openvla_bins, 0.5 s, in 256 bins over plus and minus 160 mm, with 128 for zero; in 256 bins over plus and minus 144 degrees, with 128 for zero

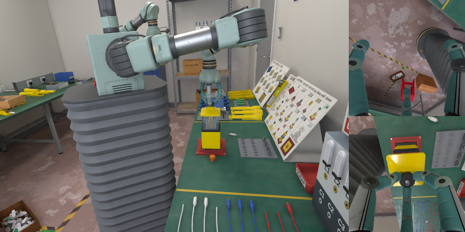R 161 -63 941, 9 93 37, 72 20 -67, 26, tips 0 -20 146, 19 10 146, -18 11 146. L -118 -411 1340, 8 93 37, 75 18 -63, 142, tips 0 82 147, 71 -41 147, -71 -41 147. Base. Camera 532, -8 -93 -37

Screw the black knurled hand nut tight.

128 128 128 133 179 148 20 128 128 128 128 128 128 128 128 128 128 128 128 128 128 128 255 128 128 128 128 128 128 128 128 128 128 128 128
